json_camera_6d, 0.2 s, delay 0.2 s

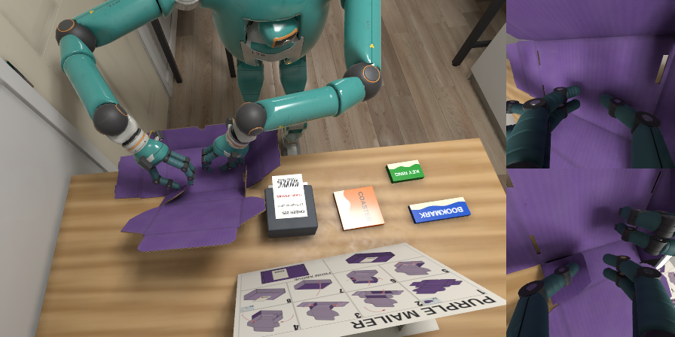R -189 35 818, 56 62 55, 83 -40 -40, 35, tips 0 -26 145, 12 26 147, -12 26 146. L -101 -7 865, -41 44 80, 91 14 39, 27, tips 0 22 144, 12 -23 147, -12 -23 147. Base. Camera 789, -8 -44 -89
{"right": {"position": [-0.189, 0.035, 0.818], "rotation": [0.029, -0.678, 0.734, 0.826, -0.397, -0.399], "gripper": 0.035, "thumb": [0.000, -0.026, 0.145], "index": [0.012, 0.026, 0.147], "middle": [-0.012, 0.026, 0.146]}, "left": {"position": [-0.101, -0.007, 0.865], "rotation": [-0.062, -0.888, 0.455, 0.909, 0.139, 0.394], "gripper": 0.027, "thumb": [0.000, 0.022, 0.144], "index": [0.012, -0.023, 0.147], "middle": [-0.012, -0.023, 0.147]}, "base": [0.000, 0.000, 0.000]}

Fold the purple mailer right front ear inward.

{"right": {"position": [-0.254, 0.020, 0.774], "rotation": [0.003, -0.577, 0.817, 0.784, -0.505, -0.360], "gripper": 0.036, "thumb": [0.000, -0.027, 0.145], "index": [0.012, 0.026, 0.147], "middle": [-0.012, 0.026, 0.147]}, "left": {"position": [-0.100, -0.002, 0.875], "rotation": [-0.064, -0.890, 0.451, 0.910, 0.134, 0.393], "gripper": 0.048, "thumb": [0.000, 0.041, 0.148], "index": [0.012, -0.023, 0.147], "middle": [-0.012, -0.023, 0.147]}, "base": [0.000, 0.000, 0.000]}
